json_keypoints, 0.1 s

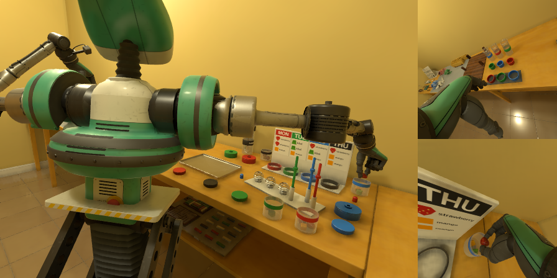R 372 -807 85, 0 0 -100, 49 -87 0, 8, tips 15 30 124, 15 61 125, 7 45 63, -10 43 56, -22 42 51. L 378 382 340, 0 0 -100, -100 0 0, 96, tips 15 12 123, 21 -106 124, 4 -106 125, -13 -107 122, -28 -104 102. Base. Camera -507 -305 408, 96 14 -25, 15 -99 5
{"right": {"points": [371.1, -807.3, 204.7, 364.8, -794.8, 84.7, 378.4, -819.2, 84.7], "thumb": [15.4, 30.1, 124.1], "index": [15.4, 60.9, 125.5], "middle": [6.8, 45.1, 62.7], "ring": [-10.5, 43.0, 56.1], "little": [-22.1, 41.6, 51.1]}, "left": {"points": [377.9, 381.7, 460.3, 320.0, 381.7, 340.3, 436.0, 381.7, 340.3], "thumb": [15.0, 12.0, 123.1], "index": [21.1, -105.7, 124.2], "middle": [4.0, -106.2, 125.3], "ring": [-12.5, -106.9, 121.5], "little": [-28.1, -104.4, 102.2]}, "base": [0.0, 0.0, 0.000]}

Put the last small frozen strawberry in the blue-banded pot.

{"right": {"points": [371.4, -807.0, 203.9, 367.1, -798.0, 83.9, 376.9, -815.4, 83.9], "thumb": [15.8, 34.8, 123.2], "index": [16.0, 56.3, 124.5], "middle": [6.8, 44.1, 65.2], "ring": [-10.5, 42.1, 57.6], "little": [-21.1, 41.1, 52.6]}, "left": {"points": [378.2, 381.7, 460.1, 320.3, 381.7, 340.0, 436.3, 381.7, 340.2]}, "base": [0.1, 0.1, 0.000]}
